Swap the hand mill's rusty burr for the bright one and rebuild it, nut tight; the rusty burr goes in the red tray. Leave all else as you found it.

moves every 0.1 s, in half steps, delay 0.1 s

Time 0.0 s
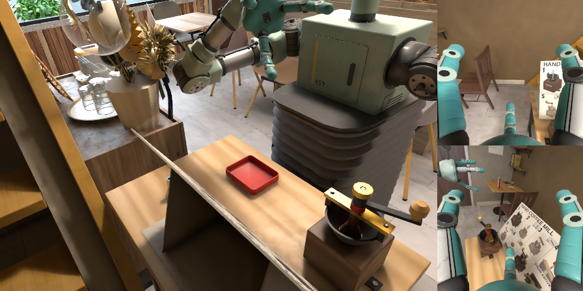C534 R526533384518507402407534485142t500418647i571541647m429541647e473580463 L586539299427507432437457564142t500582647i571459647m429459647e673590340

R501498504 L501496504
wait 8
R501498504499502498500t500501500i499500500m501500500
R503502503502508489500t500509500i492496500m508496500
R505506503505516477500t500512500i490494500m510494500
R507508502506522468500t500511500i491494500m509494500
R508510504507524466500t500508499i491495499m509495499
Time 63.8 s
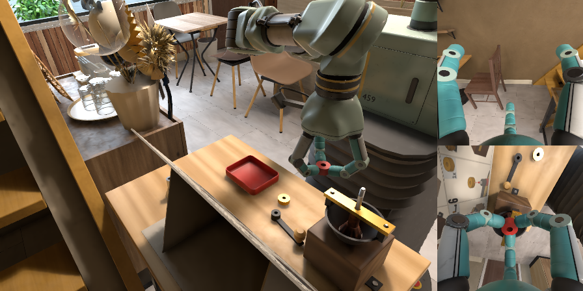C534 R539586350500600499593500537018t500482631i514507632m485509632e512540414 L610539270427507432437457564142t500582647i571459647m429459647e696590311

R434588554502540499500
R431590557500540500500
R431590557500540500500
R436586553500538500500
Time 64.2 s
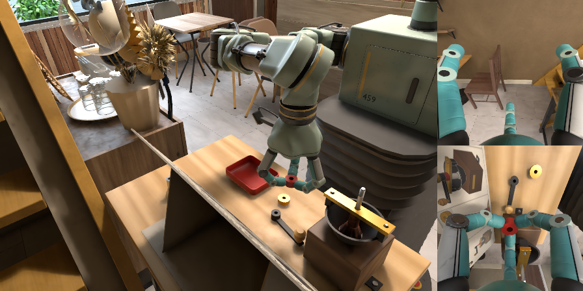C534 R527601358500600500599500513018t500482631i514507632m485509632e502552424 L610539270427507432437457564142t500582647i571459647m429459647e696590311

R448572545500538500500
R461560534501536502500
R469566527501532502500
R474582522501524502500
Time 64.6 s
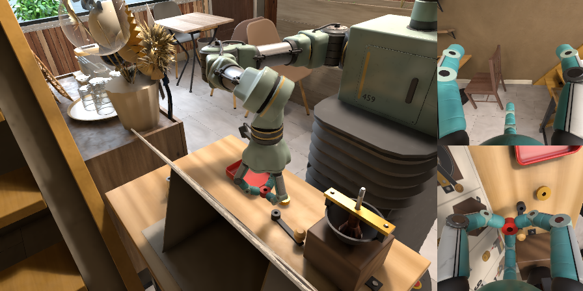C534 R517615366500600500599500489018t500482631i514507632m485509632e496563434 L610539270427507432437457564142t500582647i571459647m429459647e696590311

R482586517500516500500
R492576509e501564508
R499554504
R501534502
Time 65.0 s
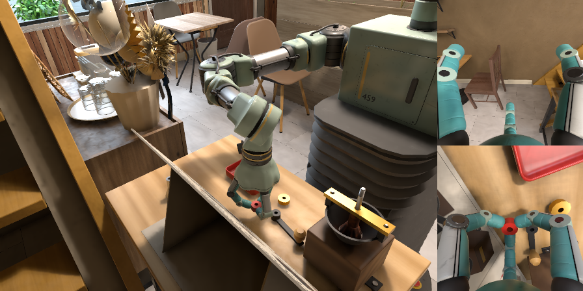C534 R514630369500600500597500478018t500482631i514507632m485509632e495574437 L610539270427507432437457564142t500582647i571459647m429459647e696590311

R501516502
hold
hold
hold
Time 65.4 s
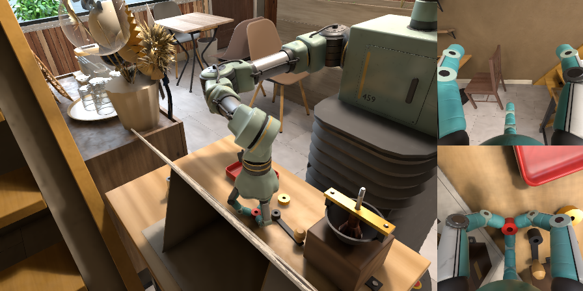C534 R514635369500600500597500478018t500482631i514507632m485509632e495578437 L610539270427507432437457564142t500582647i571459647m429459647e696590311

Rt500504498i493498496m507497496
Rt500501500i498499499m503499499
Rt500499500i501500500m499500500
Rt500498500i502501500m498501500
Rt500497500i503502500m497501500
Rt500496500i503502500m496502500
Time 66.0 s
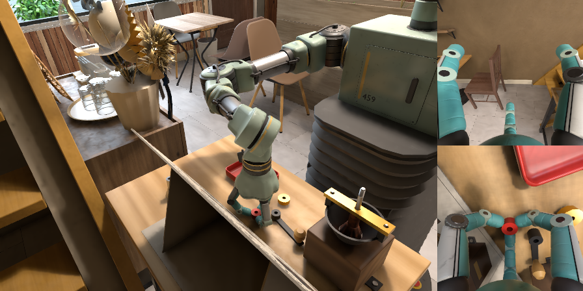C534 R514635369500600500597500478021t500481632i516508632m483509632e495578437 L610539270427507432437457564142t500582647i571459647m429459647e696590311

Rt500488501i511507500m490506500
Rt500488502i512507502m489506502
Rt500491502i510506502
Rm496503502
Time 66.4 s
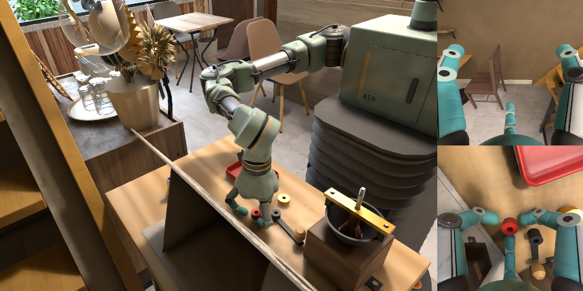C534 R514635369500600500597500478041t500471633i524513633m475514632e495578437 L610539270427507432437457564142t500582647i571459647m429459647e696590311

Ri503502501m498502501
Rt500499501i502502501
Ri502502501m498502501
Ri502502501
R501498504m498501501
hold
R501492504
R503462501500498500500i501501501m499501501
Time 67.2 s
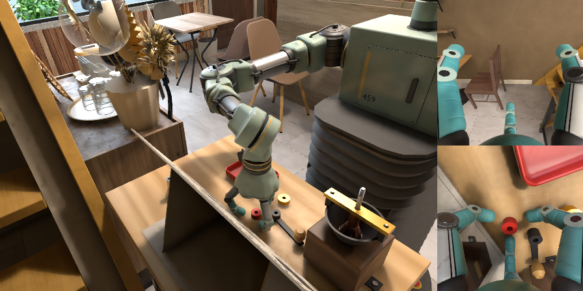C534 R514634369500600500597500478051t500467634i529517634m471517634e495578437 L610539270427507432437457564142t500582647i571459647m429459647e696590311

R504428499498494501500i500500501
R515406493498486501500i499499500m501500500
R525404487500480500500
R533412480500472500500m501499499
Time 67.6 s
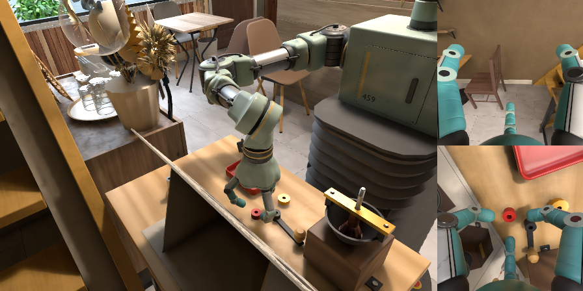C534 R514625369500600499598500481053t500466635i530518635m470518635e495571436 L610539270427507432437457564142t500582647i571459647m429459647e696590311

R540418474500466500500
R549412469500462500500
R557402464500462500500
R563394462500462500500
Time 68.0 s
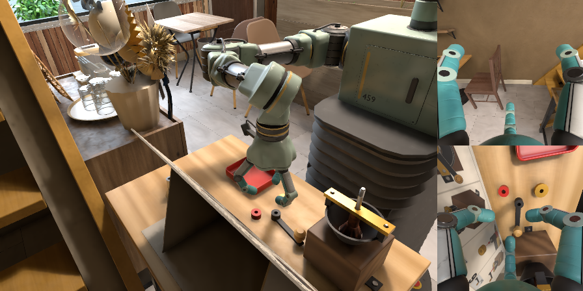C534 R521609364500600500600500501051t500466635i529517635m471517634e498559430 L610539270427507432437457564142t500582647i571459647m429459647e696590311

R565394461500462500500
R559402463499460498500
R556416466499460498500
R561430462500464500500
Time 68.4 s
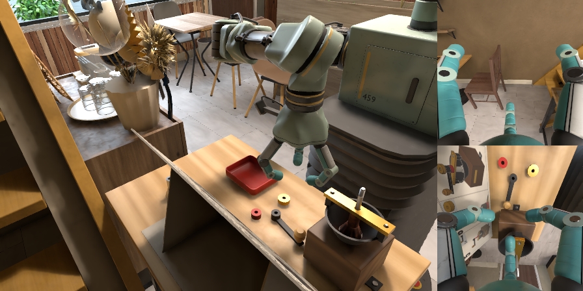C534 R532591356500600500597500524051t500466635i529517635m471517634e506544421 L610539270427507432437457564142t500582647i571459647m429459647e696590311

R571442455500468500500
R583460447500470500500
R590480442500470500500
R578506450500470500500
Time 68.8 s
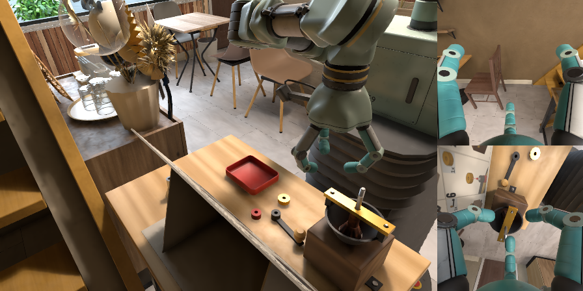C534 R544580348500600500590500544051t500466635i529517635m471517634e517535412 L610539270427507432437457564142t500582647i571459647m429459647e696590311

R557530464498472501500e541526452
R532552483497480499500e511548469
R513566496
R503570501
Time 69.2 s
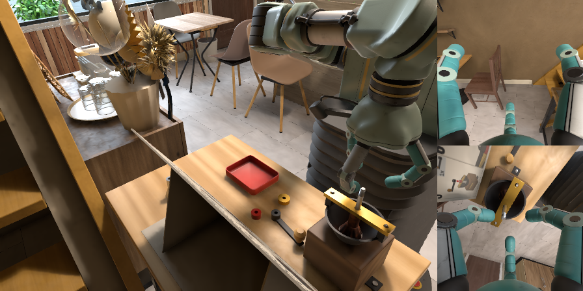C534 R556585340500600500581500559051t500466635i529517635m471517634e525538403 L610539270427507432437457564142t500582647i571459647m429459647e696590311

R499568504
R501554504500500500500
R501538504
R501520504
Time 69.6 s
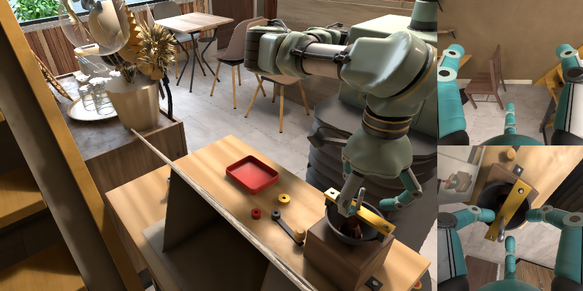C534 R556597340501600500580500560051t500466635i529517635m471517634e522547402 L610539270427507432437457564142t500582647i571459647m429459647e696590311

hold
hold
hold
Rt500504498i497498498m504498499
Rt500505498i496498498
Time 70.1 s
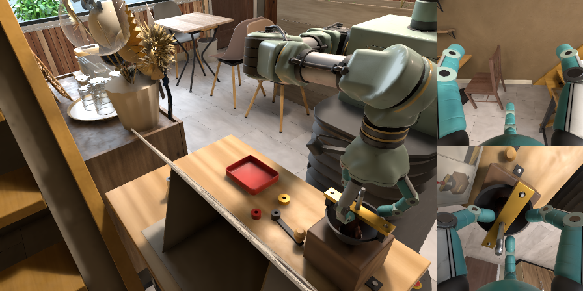C534 R556600340500600500580500560051t500466635i529517635m471517634e522549402 L610539270427507432437457564142t500582647i571459647m429459647e696590311

Ri496498498
Rt500498501i497498499m502498499
Ri495497499m505497499
Rt500497501i496497500
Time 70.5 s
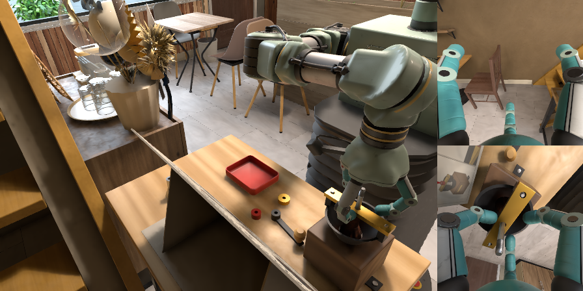C534 R556600340500600500580500560043t500470633i525515633m475515633e522549402 L610539270427507432437457564142t500582647i571459647m429459647e696590311

Ri496497500m505497500
Ri496498500m504498500
Ri496498500m504498500
Ri496498500m505498500
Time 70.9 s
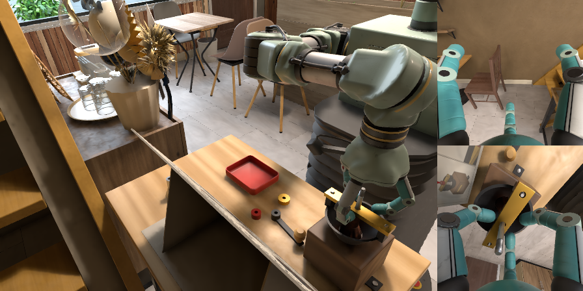C534 R556600340500600500580500560037t500467634i521512633m480512633e522549402 L610539270427507432437457564142t500582647i571459647m429459647e696590311

Ri496498500m504498500
Ri496498500m504497500
Ri496498500m504497500
Ri496497500m504497500
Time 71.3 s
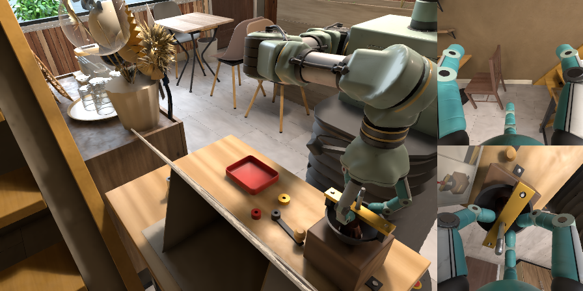C534 R556600340500600500580500560031t500467634i516509633m485509633e522549402 L610539270427507432437457564142t500582647i571459647m429459647e696590311

Ri496497500m505498500
Ri496497500m505498500
Ri496498500m505497500
Ri495498500m505497500
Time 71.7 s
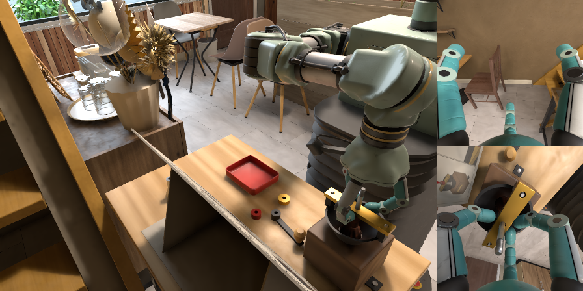C534 R556600340500600500580500560023t500467634i512506633m490507633e522549402 L610539270427507432437457564142t500582647i571459647m429459647e696590311

Ri495498500m505497500
Ri495497500m504497500
Ri499499499m501499499
Rt500503499i497498497m504497496
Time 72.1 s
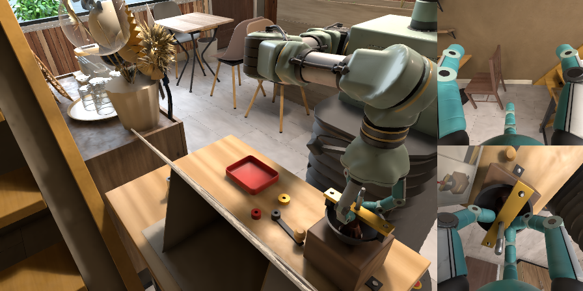C534 R556600340500600500580500560017t500467634i507504634m494504634e522549402 L610539270427507432437457564142t500582647i571459647m429459647e696590311

Rt500506497i493496493m507496493
Rt500504498i496498499m501499499
Rt500501500i497498498m504498497
Rt500504499i493496495m508496494
Rt500507497i489494491m512493490
hold
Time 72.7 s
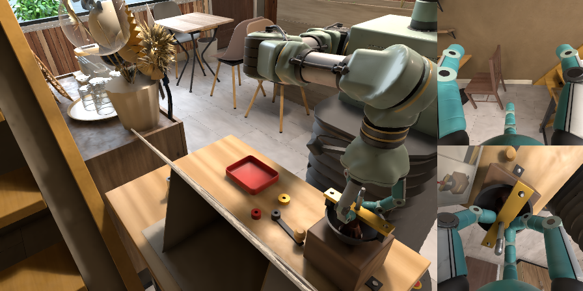C534 R556600340500600500580500560015t500469634i506504632m494503633e522549402 L610539270427507432437457564142t500582647i571459647m429459647e696590311

Rt500507497
Rm511494491
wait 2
R501486502
R501472502
R501454502
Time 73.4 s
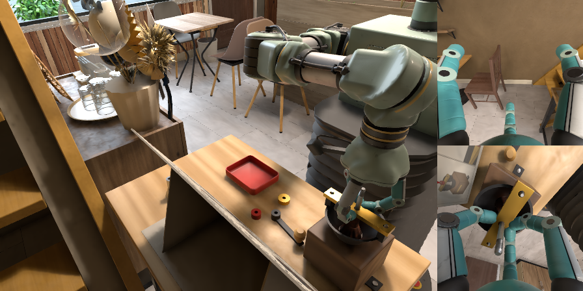C534 R556600340500600500580500560013t500470633i506503632m495503632e522549402 L610539270427507432437457564142t500582647i571459647m429459647e696590311

R499442503
R499432503
R498426507
R496428527500498500500
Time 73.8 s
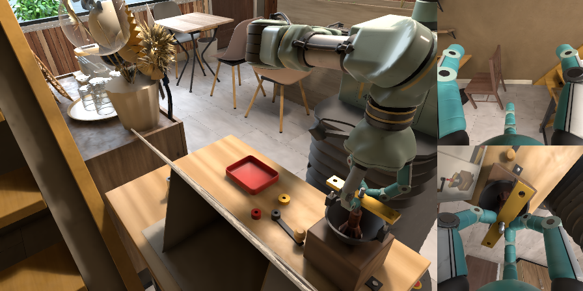C534 R556591340501600500580500560013t500470634i506503632m495503632e524542402 L610539270427507432437457564142t500582647i571459647m429459647e696590311

R495438553500496500500
R493458587500494500500
R494480612500492500500
R492504625500492500500i490495492e428520569
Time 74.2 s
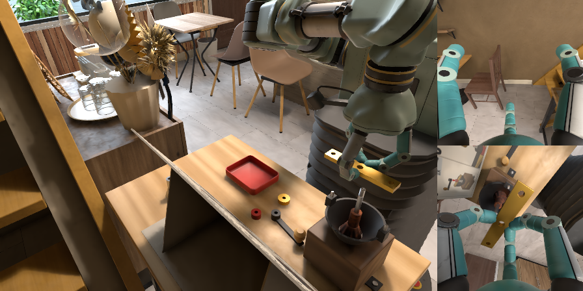C534 R555580347500600500579500562013t500469634i506503632m495503632e521535408 L610539270427507432437457564142t500582647i571459647m429459647e696590311

R490526621500492500500
R492560600502492499500
R495588573502490499500
R500610542502490499500
